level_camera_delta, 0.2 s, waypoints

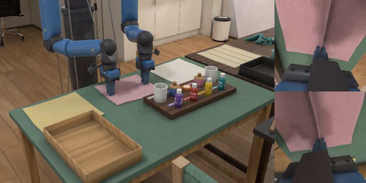R -130 682 1322, 0 100 -1, 58 -1 -81, 5. L 35 683 1440, 0 100 0, -58 0 81, 6. Base. Camera 1458, 0 46 89, 100 1 0

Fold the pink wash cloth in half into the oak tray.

R498502501500501500501 L500502500500500500501
